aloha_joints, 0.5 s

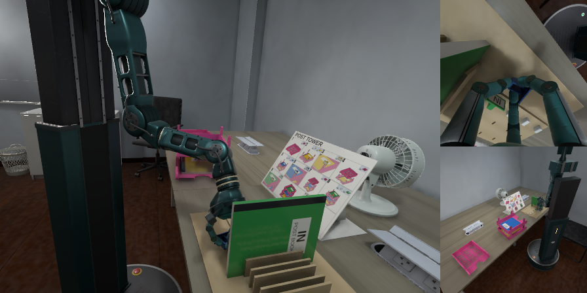R joints 1 3 82 -29 -55 -130, 443 -51 793, 0 0 -100, -77 64 0, 15, tips 0 -13 153, 15 9 153, -14 8 152. Torso joints 789. Base. Camera 584 -561 1211, -32 91 -27, 94 35 7
[0.022, 0.049, 1.425, -0.509, -0.959, -2.276, 0.10, 0.000, -0.013, 0.153, 0.015, 0.009, 0.153, -0.014, 0.008, 0.152, 0.789, 0.000, 0.000, 0.000]

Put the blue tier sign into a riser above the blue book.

[-0.096, -0.137, 1.805, -0.368, -1.261, -1.595, 0.00, 0.000, -0.004, 0.149, 0.000, 0.000, 0.145, 0.001, 0.000, 0.144, 0.789, 0.000, 0.000, 0.000]
